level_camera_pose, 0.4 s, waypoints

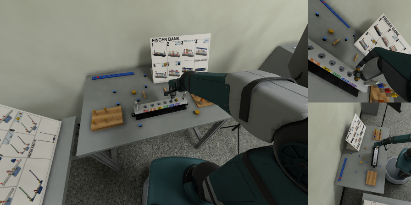R 99 509 440, 0 100 0, -17 0 99, 1, tips 16 35 124, 16 57 126, 7 45 63. Base. Head 5 53. Camera 1424, 0 79 61, 100 0 0
R525627360500600500483500599001t500500500i500500500m500500500 B500500500 E500500

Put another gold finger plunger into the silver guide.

R525629360500600500483500599000t501506499i501493498
